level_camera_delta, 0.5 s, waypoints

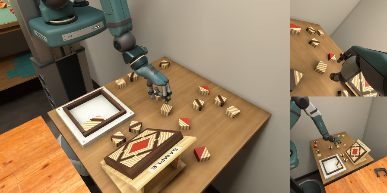R 54 488 536, 13 98 -13, 77 -18 -61, 27, tips 15 17 124, 15 76 125, 7 43 74. Base. Camera 575, 0 67 75, 100 0 0

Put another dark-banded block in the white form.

R703513551526496499500t500500500i500500500m500500500 B500500500
